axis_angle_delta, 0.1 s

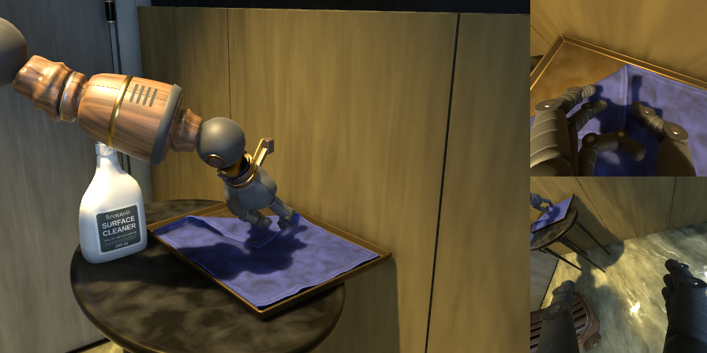R 535 -329 741, 33 71 -62, 73 -61 -31, 126, tips 0 -75 145, 23 74 147, 0 74 147, -23 74 147. L 543 569 672, 24 59 -77, 90 -43 -6, 33, tips 0 27 145, 23 -41 147, 0 -24 146, -23 22 97. Camera 676 -348 1063, -14 94 -32, 99 15 -1

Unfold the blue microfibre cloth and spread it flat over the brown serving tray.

right position: 0.0 0.0 0.0
left position: -0.1 0.4 -1.5; rotation: 0.72 0.40 0.57 0.7; gripper: 3.3; thumb: 0.0 0.0 0.0; index: 0.0 0.0 0.0; middle: 0.0 -0.1 0.0; ring: 0.0 0.0 0.0
